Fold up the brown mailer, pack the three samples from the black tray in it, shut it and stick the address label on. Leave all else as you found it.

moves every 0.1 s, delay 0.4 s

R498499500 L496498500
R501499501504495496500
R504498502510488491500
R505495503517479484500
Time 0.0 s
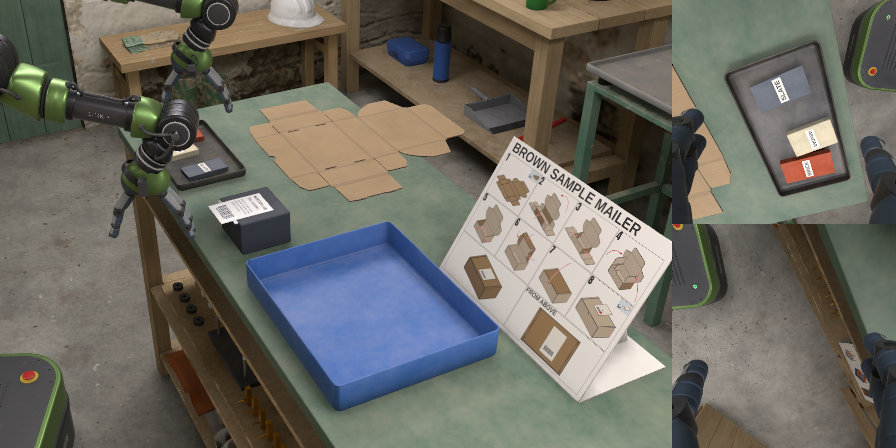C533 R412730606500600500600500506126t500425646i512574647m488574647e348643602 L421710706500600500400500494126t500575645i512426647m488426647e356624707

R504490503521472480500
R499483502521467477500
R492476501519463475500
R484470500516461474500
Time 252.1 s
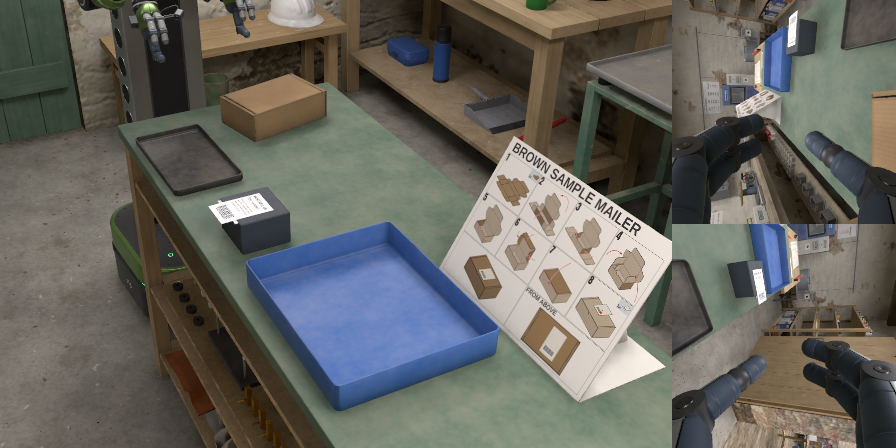C533 R397685726537526411510403476029t500476645i512523647m488523647e332686837 L443684767535534413487594531034t500527646i512475647m488475647e428686888

B479433524
B478431524
B478430524
B478430525
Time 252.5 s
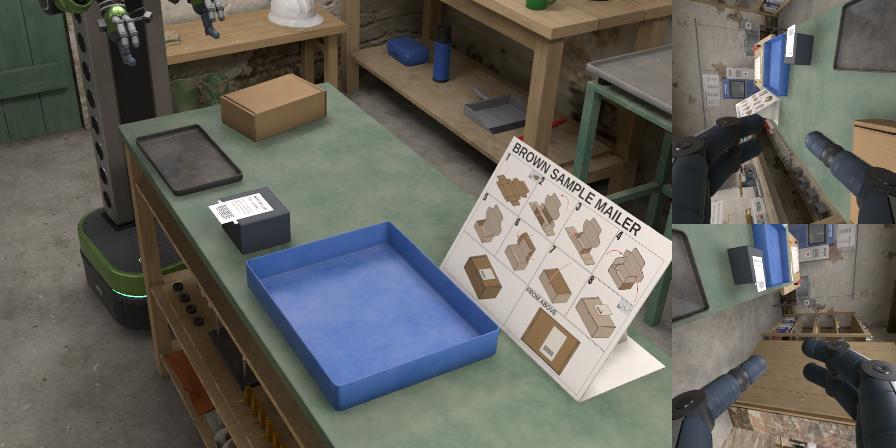C533 R381685721542526413512403477029t500476645i512523647m488523647e309686827 L424684764541534415485594531034t500527646i512475647m488475647e401686884

B479430525
B479430524
B479431524
B479433524
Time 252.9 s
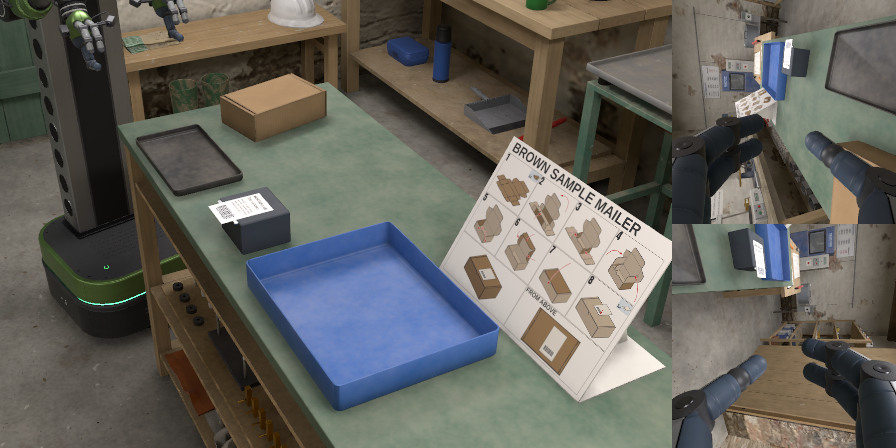C533 R362685714548526416513403478029t500476645i512523647m488523647e283686815 L402684760547534418483594530034t500527646i512475647m488475647e371686877

B480434523
B480436522
B481440521
B482443520
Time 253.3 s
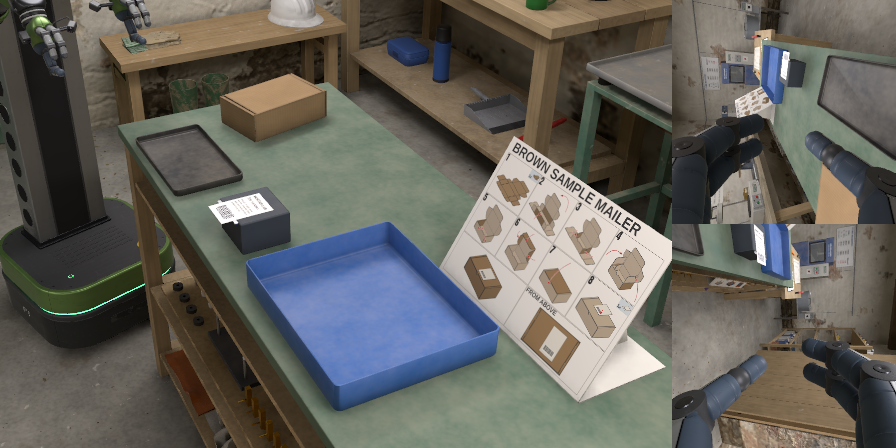C533 R344685704554526420515403479029t500476645i512523647m488523647e259686800 L381684753553534422481594528034t500527646i512475647m488475647e341686869

B484446519
B485450518
B486455516
R501499502 B487460514
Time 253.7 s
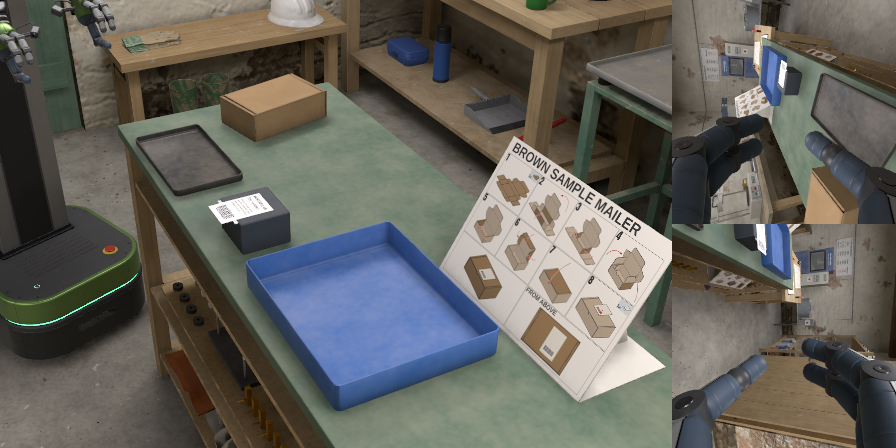C533 R328685695560526424516403480029t500476645i512523647m488523647e237686784 L361684746558534426479594527034t500527646i512475647m488475647e314686859

B488465512
B490470511
B492475509
B493480507
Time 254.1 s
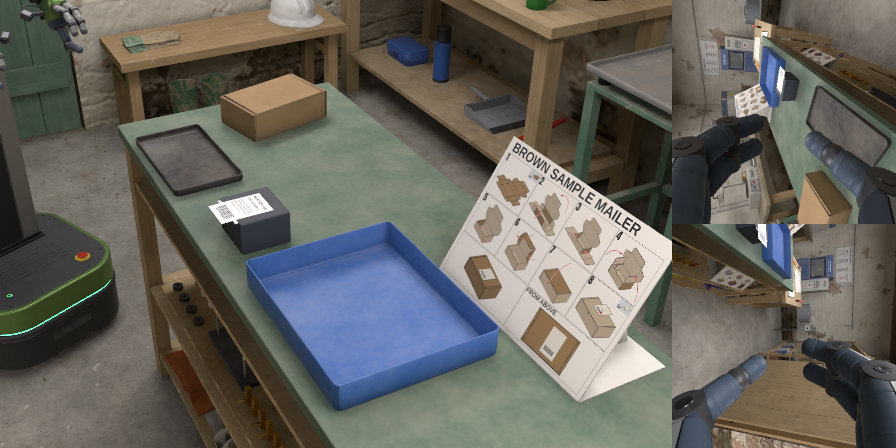C533 R317685687564526427517403480029t500476645i512523647m488523647e220686771 L347684740562534429478594526034t500527646i512475647m488475647e294686850

B495486505
B497492503
B500496501
B503496503
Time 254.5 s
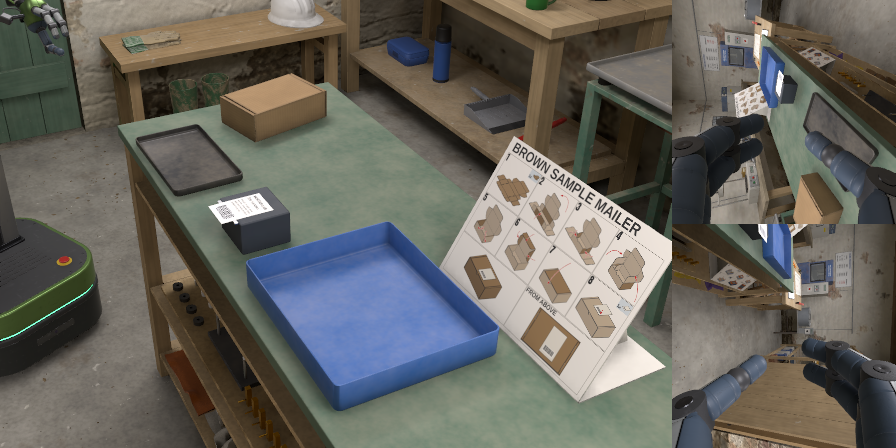C533 R309685682566526429518403481029t500476645i512523647m488523647e210686763 L337684736564534431477594525034t500527646i512475647m488475647e281686844

B506491509
B510485515
B514478520
B519473525
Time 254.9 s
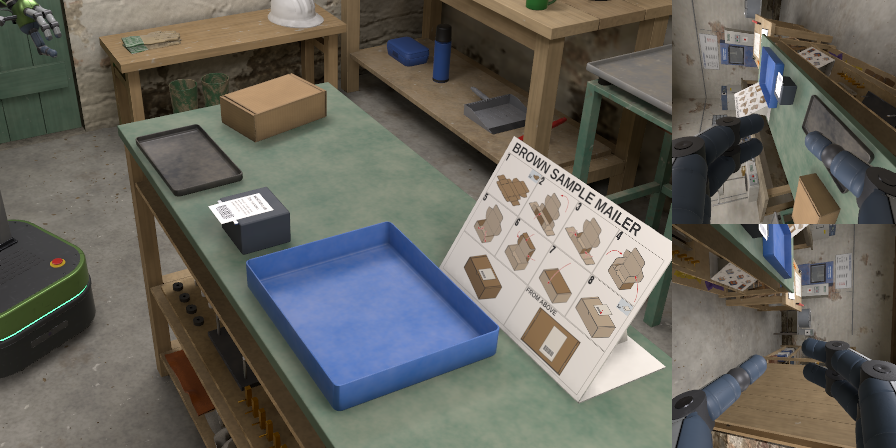C533 R307685680567526430518403481029t500476645i512523647m488523647e207686760 L335684734565534432477594525034t500527646i512475647m488475647e277686842

B522468531
B526463536
B529459540
B532455544
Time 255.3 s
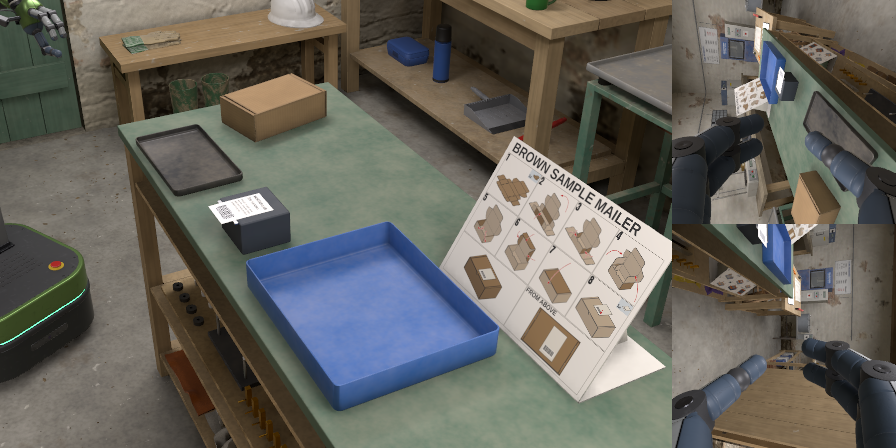C533 R313684678569526433519403482029t500476645i512523647m488523647e209686752 L338684733567534434476594524034t500527646i512475647m488475647e276686837

B535452548
B538449551
B540446553
B541444556
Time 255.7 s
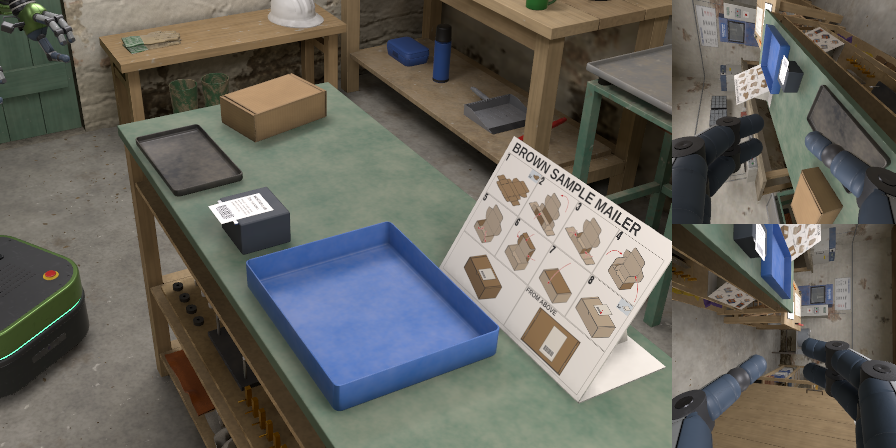C533 R326685668576526440520403484029t500476645i512523647m488523647e215686732 L346684725574534442474594521034t500527646i512475647m488475647e273686823

B542442558
B543441558
B544441558
B544441559
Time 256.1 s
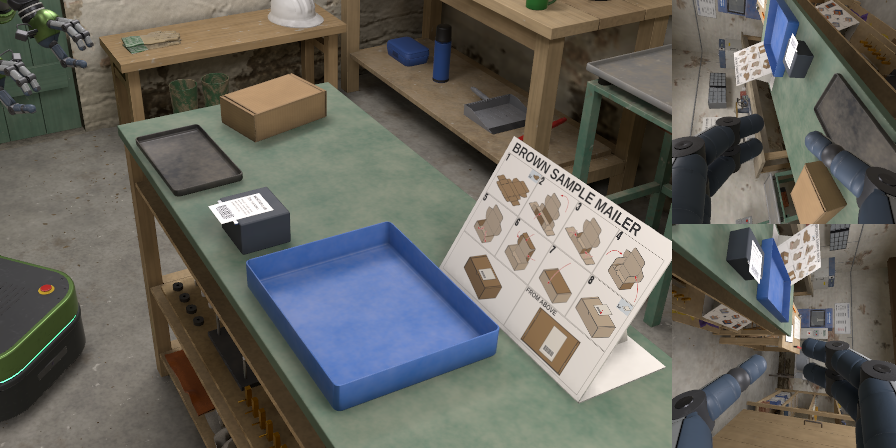C533 R347685657584526452523403487029t500476645i512523647m488523647e229686704 L358684717582534453471594517034t500527646i512475647m488475647e272686803

B543442559
B542443557
B541444555
B539446553
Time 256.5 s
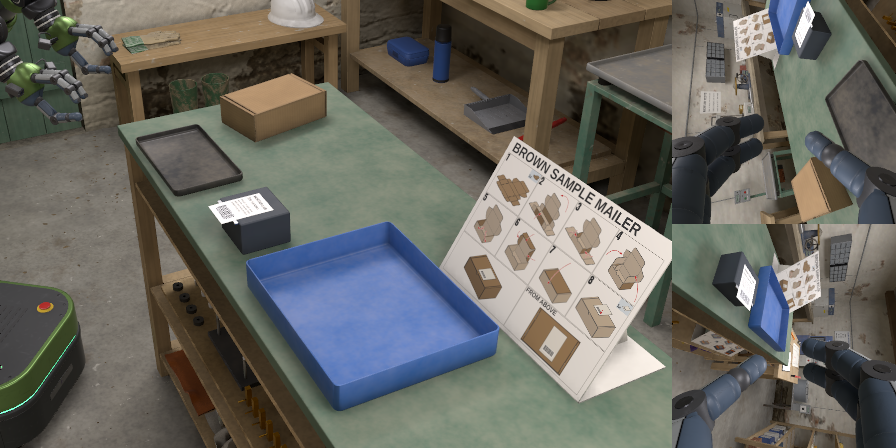C533 R374685649591526467524403491029t500476645i512523647m488523647e249686675 L374684710588534468468594512034t500527646i512475647m488475647e275686780

B537449550
B534453547
B531457543
B528461539
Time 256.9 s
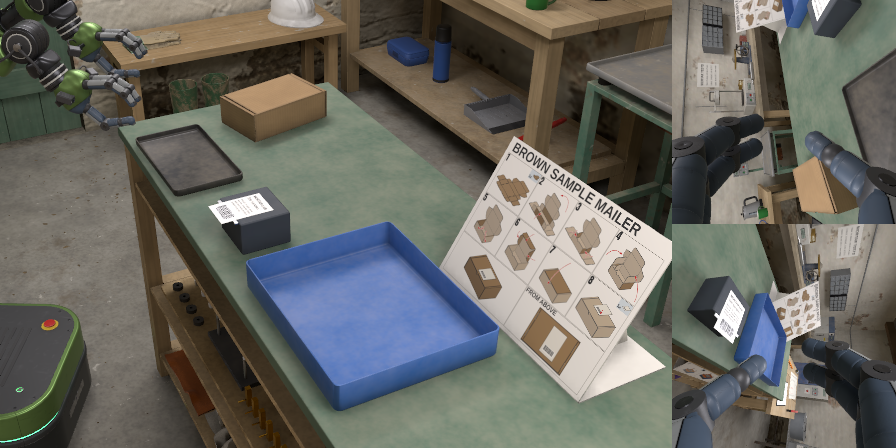C533 R401685646595526484526403496029t500476645i512523647m488523647e273686650 L391685706593534484467594506034t500527646i512475647m488475647e281686758

B525465534
B521469529
B517475524
B513481519
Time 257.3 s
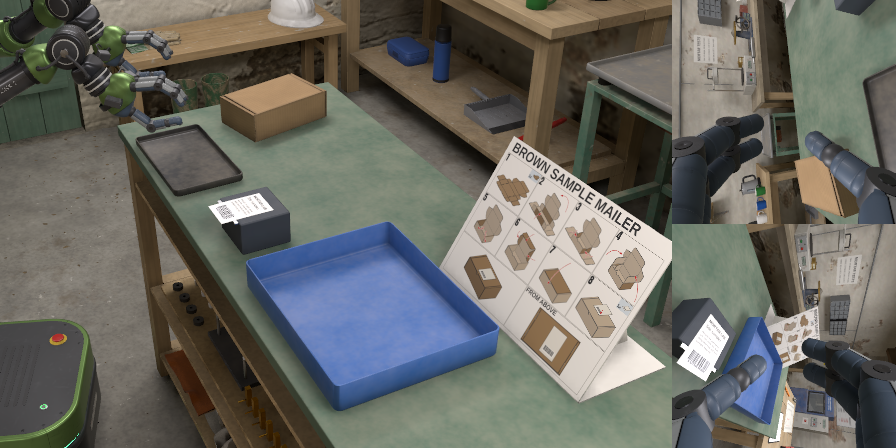C533 R424685647597526497526403499029t500476645i512523647m488523647e296686633 L405685705594534497466594501034t500527646i512475647m488475647e289686741

B509486514
B505492508
hold
hold
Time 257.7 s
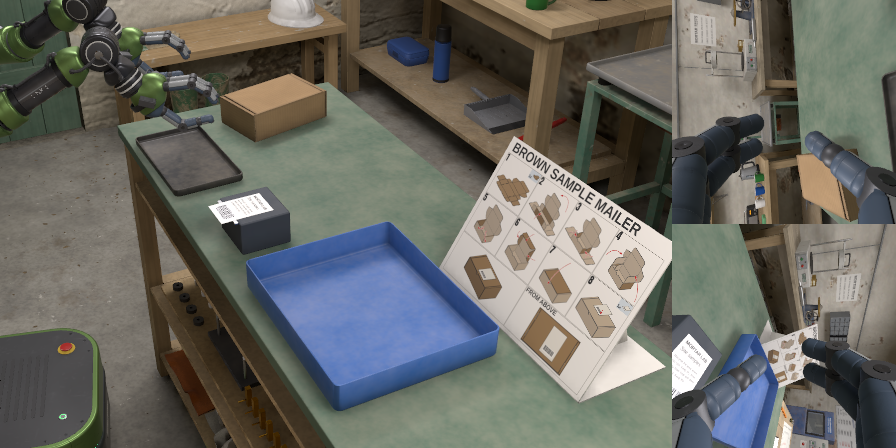C533 R438685649596526506526403502029t500476645i512523647m488523647e312686624 L415685705594534506466594498034t500527646i512475647m488475647e295686730

hold
R499502500 L499502500
R500509499e501509500 L500509499e501509500
R500517499e501518500 L500517499e501518500
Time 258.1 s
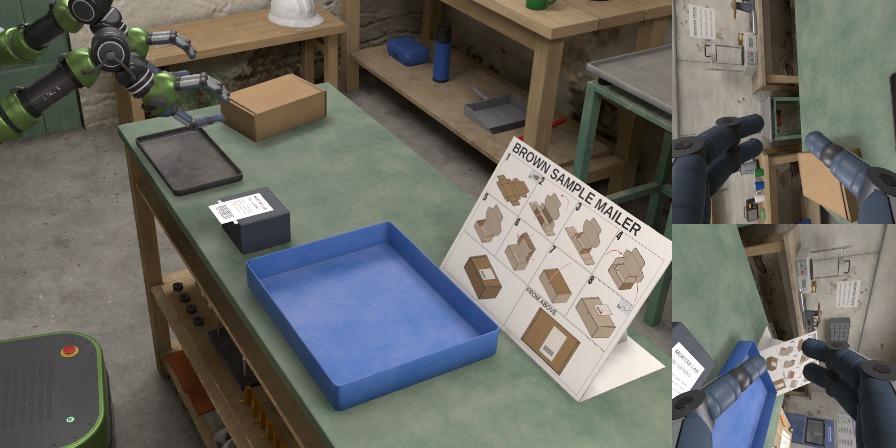C533 R442685650596526509526403502029t500476645i512523647m488523647e317686621 L417685705594534508466594497034t500527646i512475647m488475647e297686727

R499525500e500525500 L499525500e500525500
R499530501e499527500 L499530501e498527501
R499532501e498527499 L499532501e498527501
R498530500e499527500 L499530500e499527500
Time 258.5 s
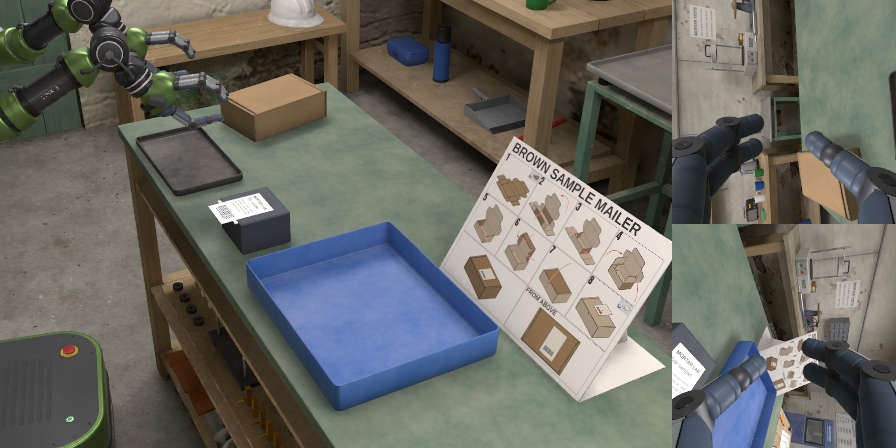C533 R442686651596526509526403502029t500476645i512523647m488523647e317687622 L417685706594534508466594497034t500527646i512475647m488475647e297687728

R498527500e500527500 L498527500e500527500
R499525500e501527500 L498526500e501527500
R499526500e501527500 L499526500e500527500
R499526500e501527500 L499526500e501527500
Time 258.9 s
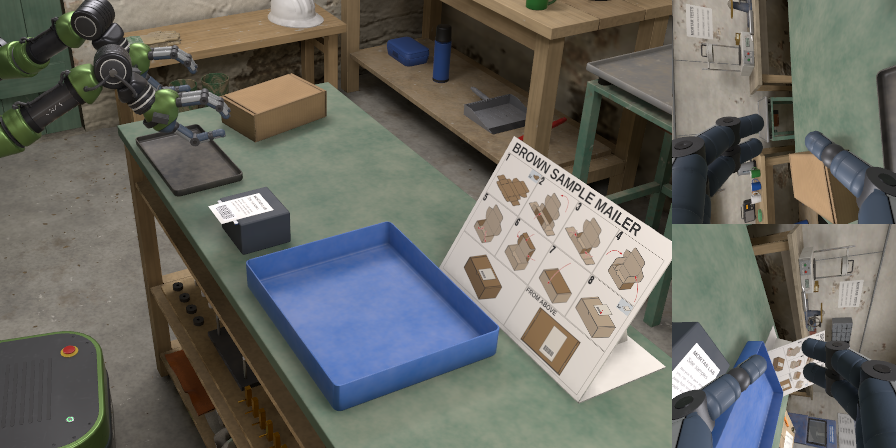C533 R442695650596526509526403502029t500476645i512523647m488523647e316695621 L417695706594534508466594497034t500527646i512475647m488475647e296695728

R499526500e501527500 L499526500e501527500
R499525500e501527500 L499525500e501527500
R499522500e502527501 L499523500e502527499
R499517500e503525501 L499518500e503525499
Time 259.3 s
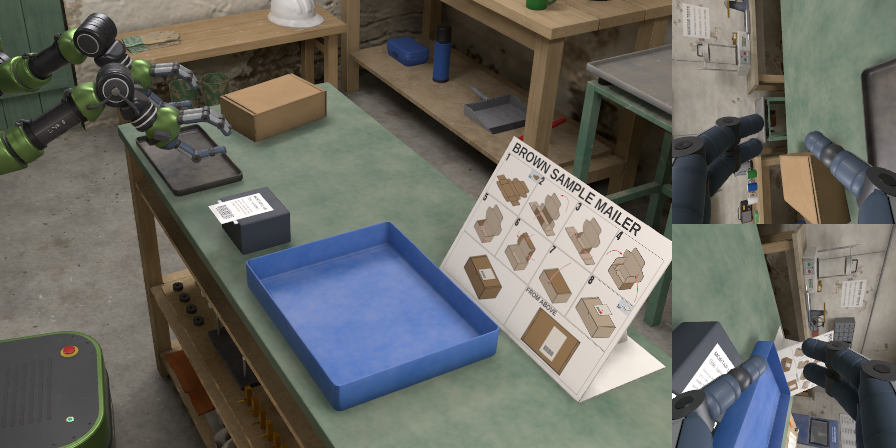C533 R442704650596526509526403502029t500476645i512523647m488523647e316704621 L417704706594534508466594497034t500527646i512475647m488475647e296704728

Re503517501
hold
hold
hold
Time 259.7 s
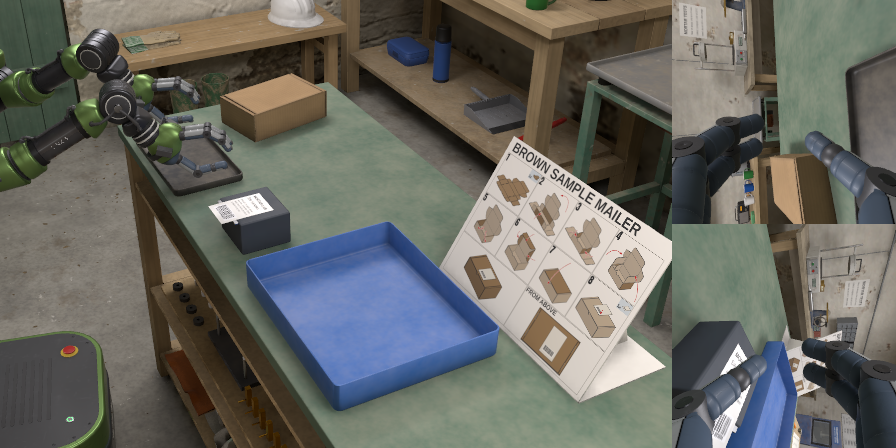C533 R442713650596526509526403502029t500476645i512523647m488523647e316713621 L417713706594534508466594497034t500527646i512475647m488475647e296713728

R503499478500498499500t500496500i500504500m500504500 L502500482500499500500
R507498456500496497500t500489500i500510500m500510500 L505500464500497500500
R510497437501495496500t500490500 L508500449500496500500
R510497431501494495500 L508500445500495500500
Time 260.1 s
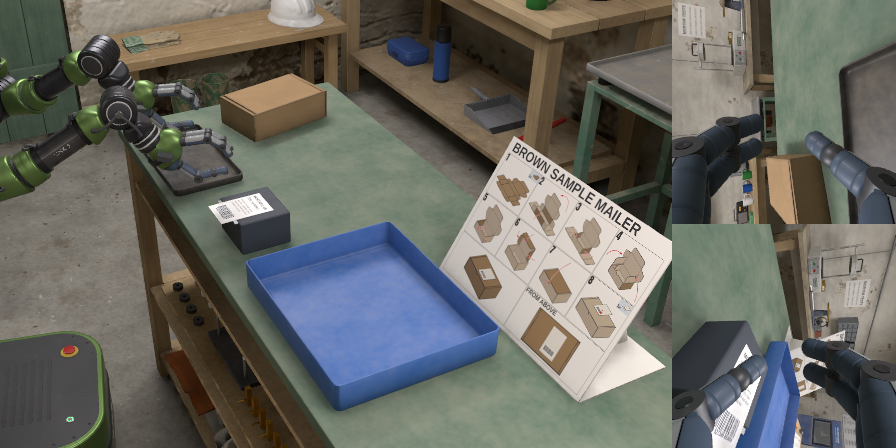C533 R442716650596526509526403502029t500476645i512523647m488523647e317718622 L417715706594534508466594497034t500527646i512475647m488475647e297717727

R506496430501493495500 L508500444500496500500
R502496431501492495500 L508500444500496500500
R495496431501491495500 L508500445500496500500
R488497432501489495500 L508500445500496500500
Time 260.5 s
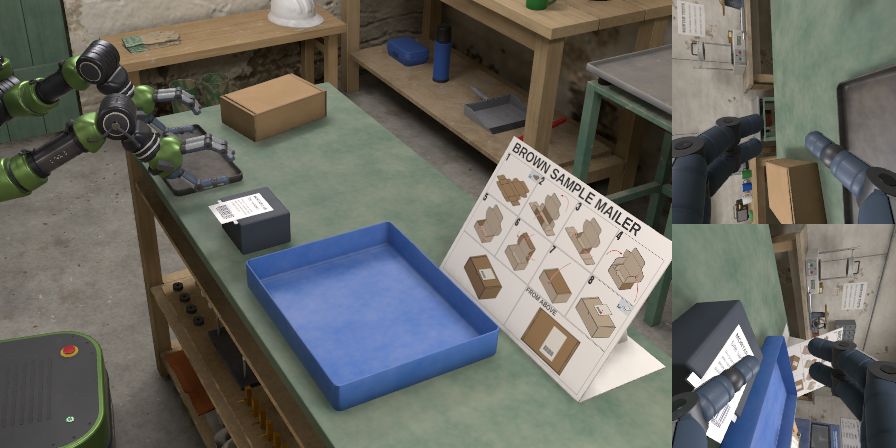C533 R444715640596524512524403503044t500469646i512530647m488530647e316717622 L418715697593534510466594496034t500527646i512475647m488475647e302717725

R480497433501487494500 L508501445500496500500
R473498436502486494500 L507502445499496500500
R467499438502485494500 L506506445499496500500
R465499441502485495500 L504509446499496500500
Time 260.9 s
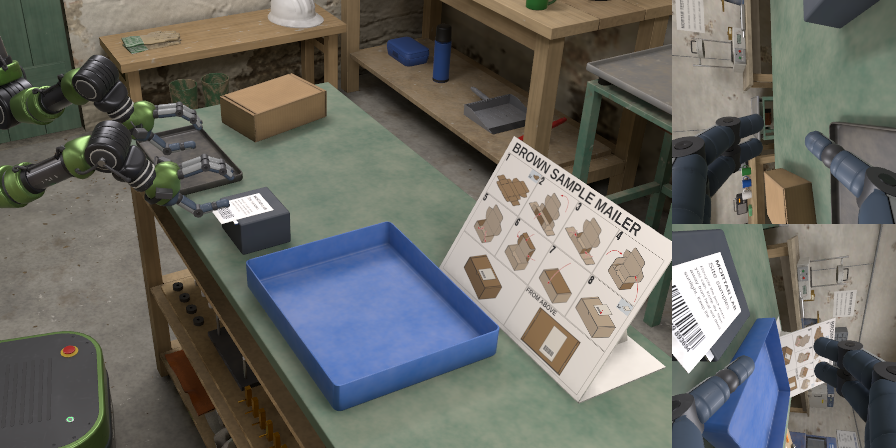C533 R446714617596518522518402503050t500466646i512533647m488533647e317717624 L422716678593534516466594495034t500527646i512475647m488475647e311715716

R468499450501486495500 L503513447500496500500
R474498462501489496500 L502514447500496500500
R483498478500493497500 L502515447500497500500
L503517448499497500500
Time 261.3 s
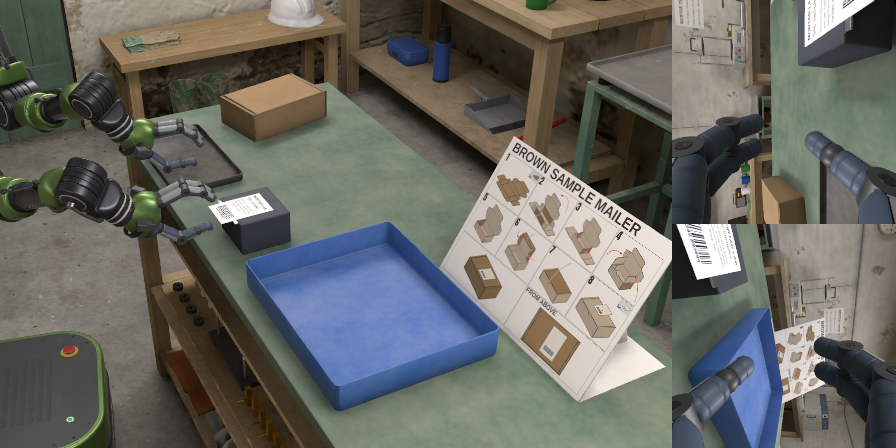C533 R439714595592512537512401503050t500466646i512533647m488533647e322718622 L425717660592534520467594493034t500527646i512475647m488475647e319710705

R496499498 L506521451499497500500
L510525456499497500500
L512525466500497500500
L511522476
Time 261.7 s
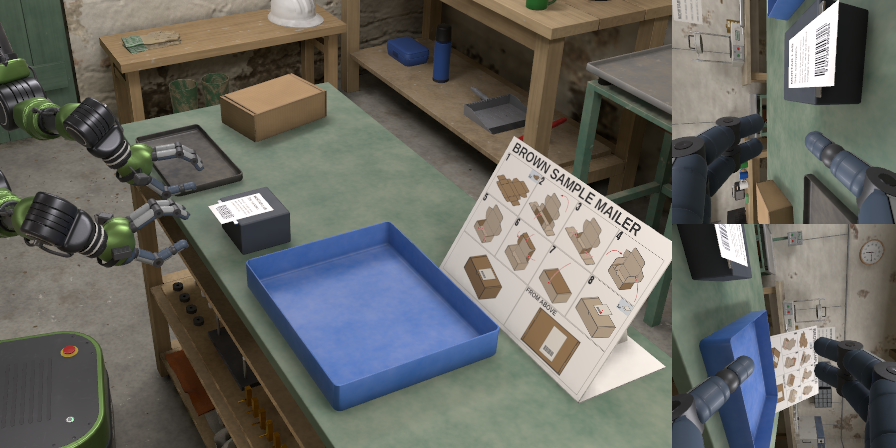C533 R430713581587507549506400503050t500466646i512533647m488533647e327717615 L427721642591534525467594492034t500527646i512475647m488475647e325703692

L506514487
R499499501 L502507495
hold
hold
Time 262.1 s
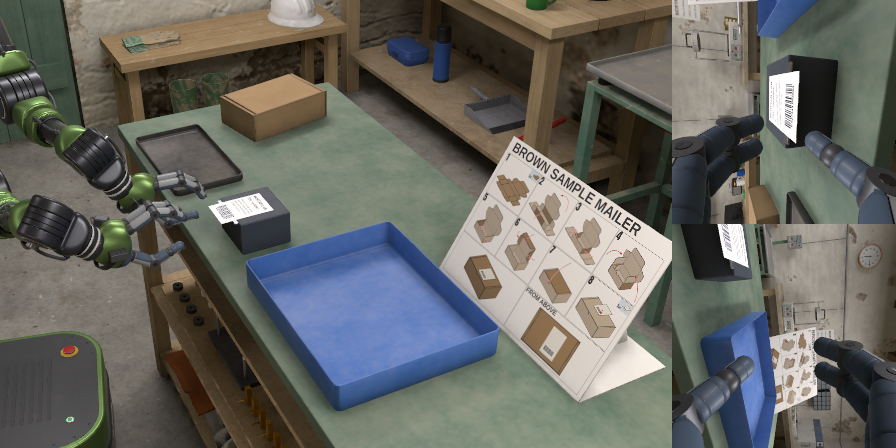C533 R429713580586507550506400504050t500466646i512533647m488533647e328717615 L430729627590533529468594490034t500527646i512475647m488475647e331693680

hold
hold
hold
L499499501
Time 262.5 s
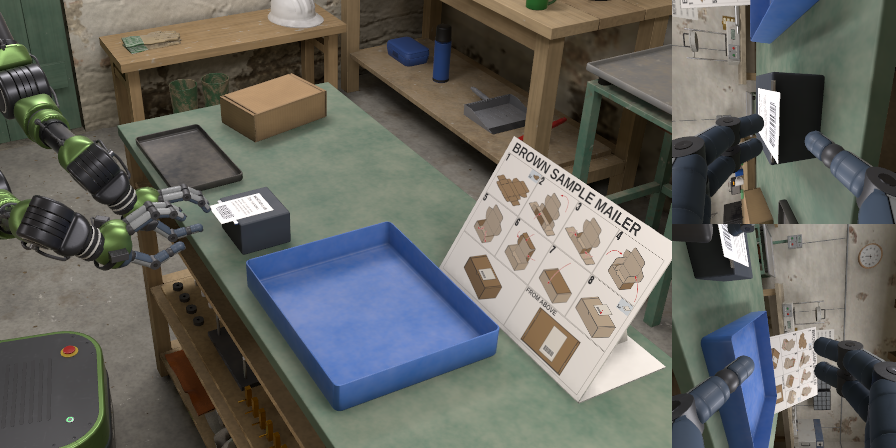C533 R429713580586507550506400504050t500466646i512533647m488533647e328717615 L432733623589533530468594490034t500527646i512475647m488475647e334689676

R500499501 L499498502
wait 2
L499499501
R499499501
hold
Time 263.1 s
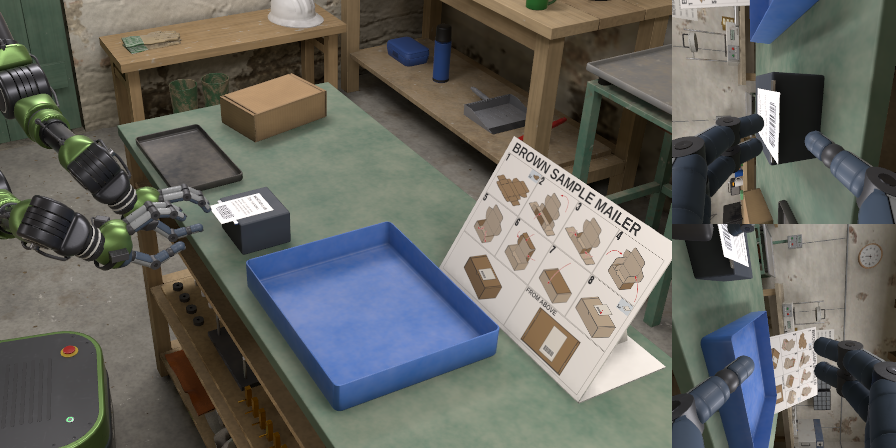C533 R430714580586507550506400504050t500466646i512533647m488533647e328717615 L432733623589534529468594490034t500527646i512475647m488475647e334689676

hold
L506500504t500495500i500506500m500506500
L512501508
L518501511t500495500m500506500
L519501511t500495500i500506500m500506500
L517500510t500495500i500506500m500506500
L512501508t500495500i500506500m500506500
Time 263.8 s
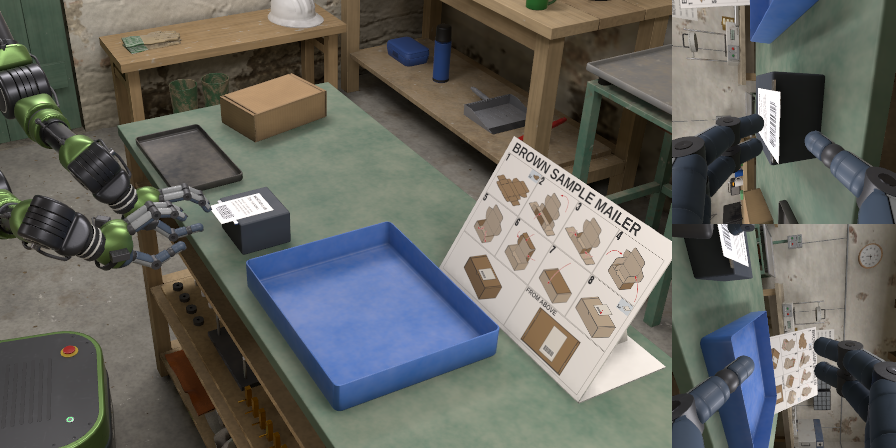C533 R430714580586507550506400504050t500466646i512533647m488533647e328717615 L433733624589534529468594490033t500526646i512475647m488475647e334689676

L506500505t500495500i500506500m500506500
Lt500495500i500506500m500506500
Lt500495500i500506500m500506500
Lt500495500i500506500m500506500
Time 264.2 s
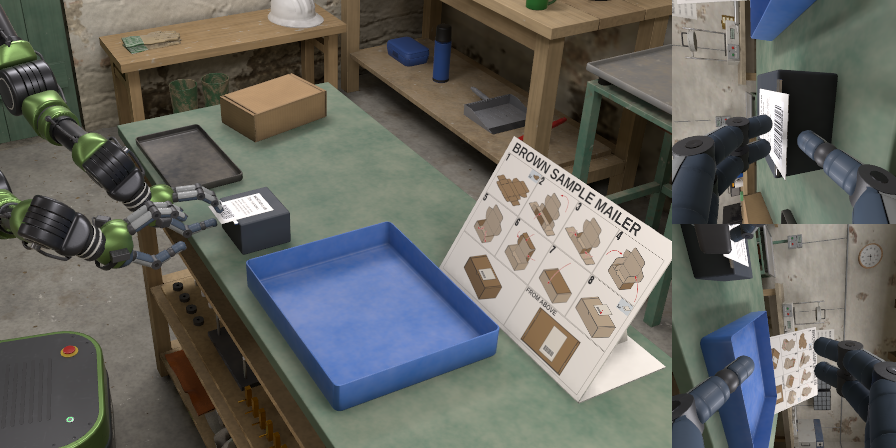C533 R430714580586507550506400504050t500466646i512533647m488533647e328717615 L439734627589534529468594490019t500519646i512483647m488483647e338687677

Lt500495500i500506499m500507499
Lt500495500i500505499
L499499501t500495500i500501499m500501499
Lt500495498i500505498m500505498
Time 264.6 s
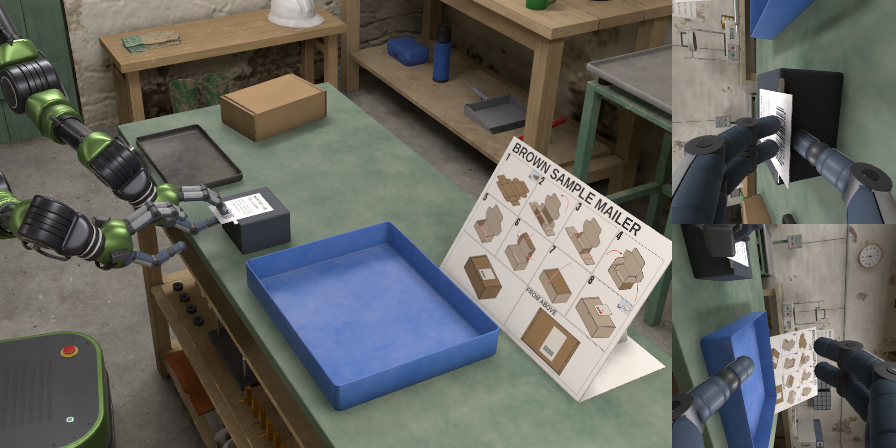C533 R430714580586507550506400504050t500466646i512533647m488533647e328717615 L441734628589534529468594490007t500514646i512489647m488489647e339686677

L499497500t500485492i500513494m500513494
L498495500t500478486i500521489m500522489
L496492499t500476484i500522488m500523487
L493490498t500477485i500522488m500522488
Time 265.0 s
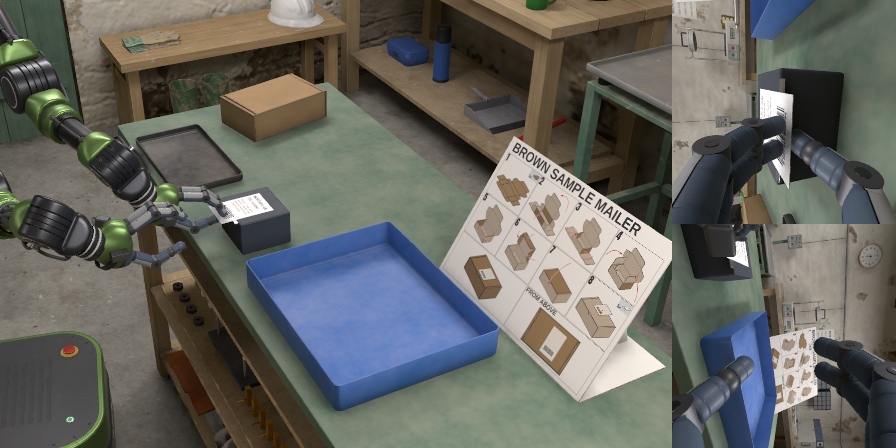C533 R430714580586507550506400504050t500466646i512533647m488533647e328717615 L441734628589534529468594490000t500510646i512493647m488493647e339686677

L489486496t500478486
R498498500500500500500 L486481494t500479488
L486477495t500480489i500522488
R499499501 L486473495m500522488
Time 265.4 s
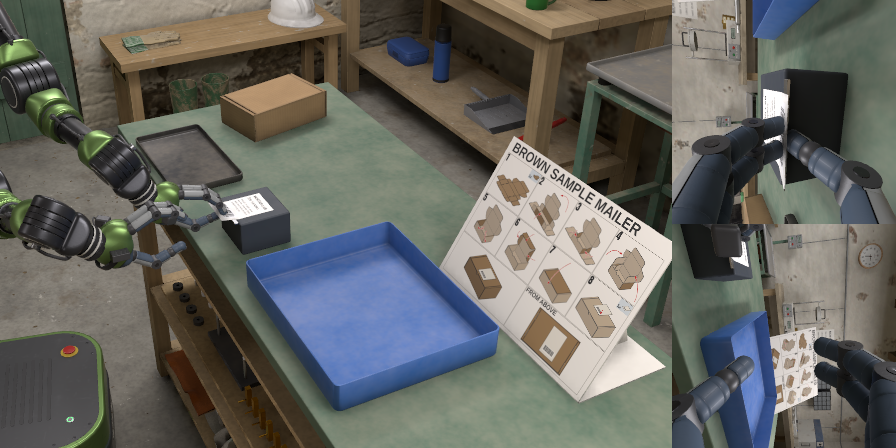C533 R430714580586507550506400504050t500466646i512533647m488533647e328717615 L441733628590533529468594490000t500507644i512494646m488495647e339686677

L485469493
L483466492
L484465493
L487466495
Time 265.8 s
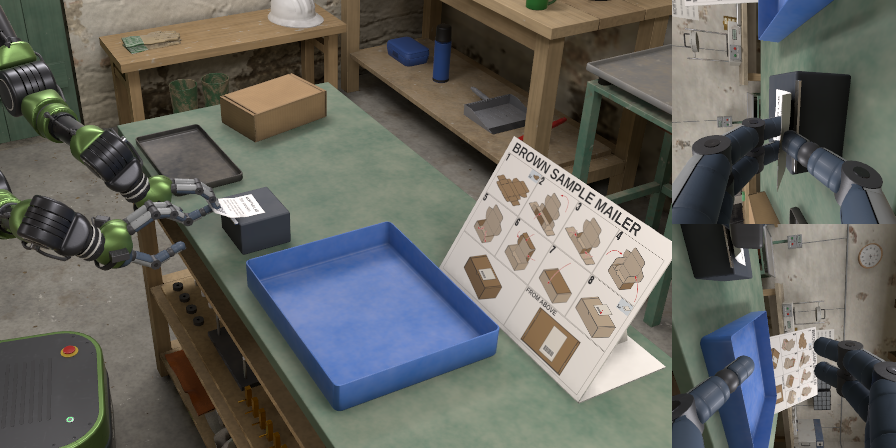C533 R430713580586507550506400504050t500466646i512533647m488533647e328717615 L438728626590534529468594490000t500505643i512494646m488495646e337688677

L492475498
hold
hold
hold
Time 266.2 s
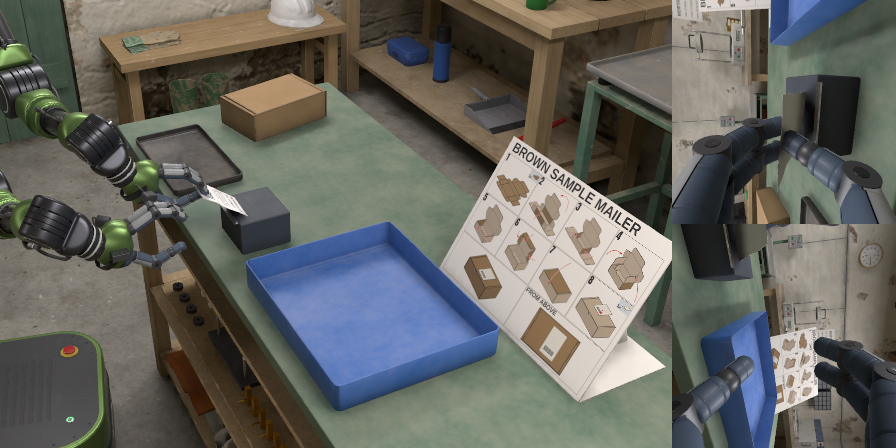C533 R430714580586507550506400504050t500466646i512533647m488533647e328717615 L433717624590534529468594490000t500505643i512494646m488495646e334689677

hold
hold
L502495521500505500500
R501498505500501500500 L504492543500510500500
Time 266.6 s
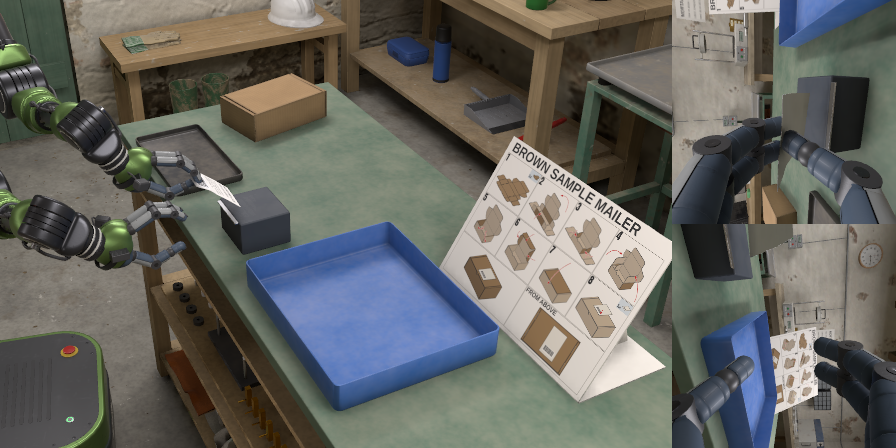C533 R430714580586507550506400504050t500466646i512533647m488533647e328717615 L431711623589534529468594490000t500505643i512494646m488495646e334689676

R510497525499504502500 L507490561499514499500t500481490i500523488
R521494548499508503500 L507489566499516499500
R528493565498511504500 L507489567500516498500
R530492571498512504500 L507490566500516498500
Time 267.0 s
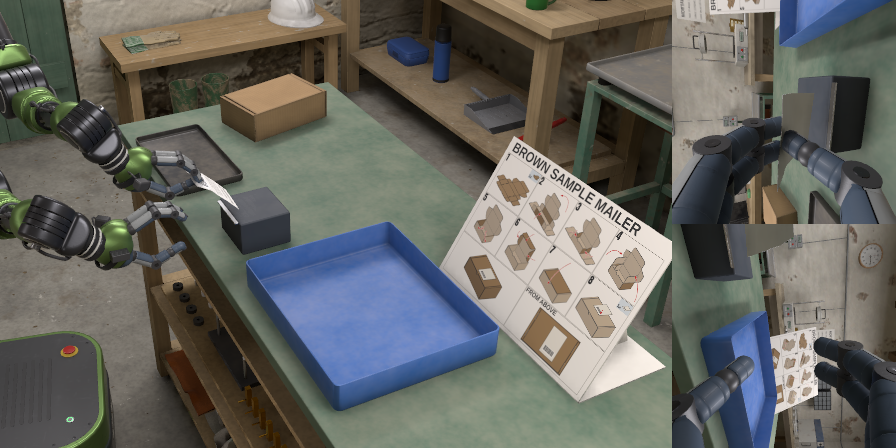C533 R430714580586507550506400504050t500466646i512533647m488533647e328717615 L431711624590534528468594490000t500505643i512494646m488495646e334689677

R529492573498512505500 L507492566500515498500
R528492574498512505500 L507493565500515499500
R525493575498512505500 L507495565500516499500
R522494576498511505500 L507496566500516499500
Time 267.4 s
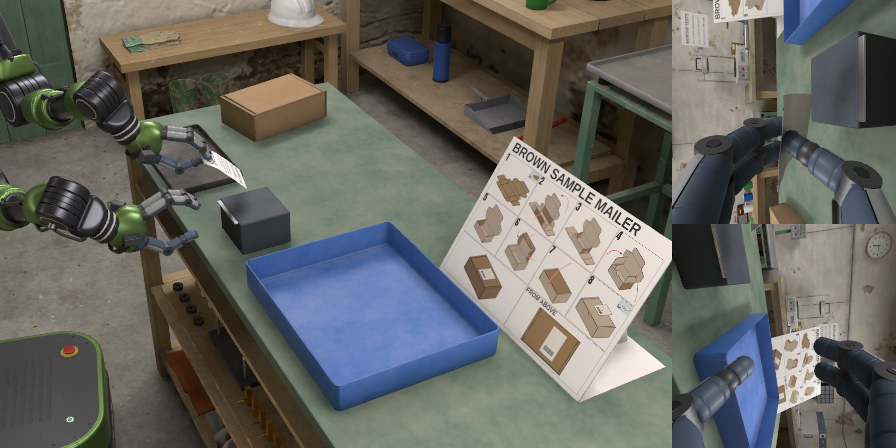C533 R436713592589510544509401504050t500466646i512533647m488533647e324717620 L434708644593534512467594495000t500506644i512495646m488495646e329702694

R518495578499510506500 L507498566500516498500
R516495579499509506500 L508498567500515498500
R512496580499509507500 L508499566500516499500
R510497580499508507500 L508500566500516499500
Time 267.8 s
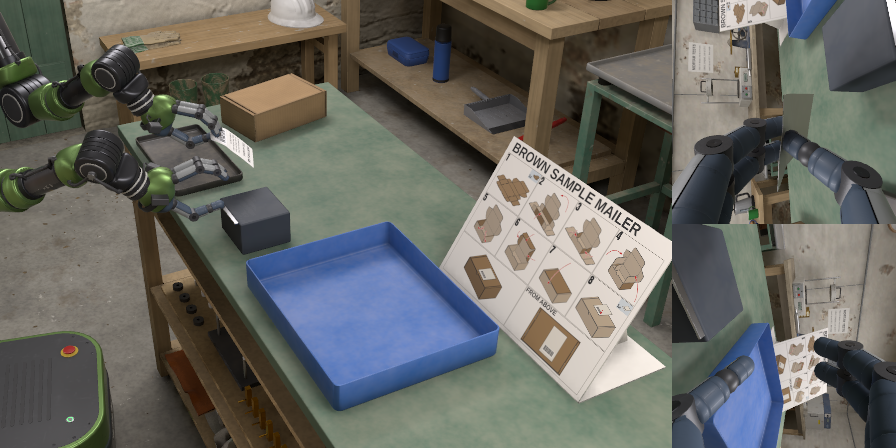C533 R446711616594517530516401505050t500466646i512533647m488533647e320718623 L437706665594533495467595501000t500506644i512495646m488495646e324709709

R508498580499508508500 L508500566500516499500
R508498580499507508500 L508501566500515499500
R507498580499506508500 L508500566500515499500
R506499580499503508500 L508501566500516499500
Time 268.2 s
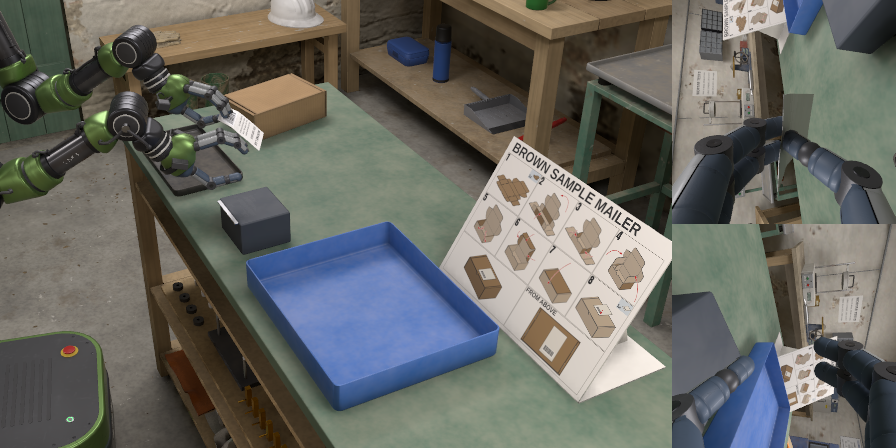C533 R452710641595524519524403504050t500466646i512533647m488533647e326717623 L439705687592531477469595507000t500506644i512495646m488495646e321713720

R503500580500499508500 L508501566500516499500
R502500579500496508500 L508501566500516498500t500481490i500523487
R500501578501491507500 L508502565500516499500
R499501577501487507500 L508503565500516499500
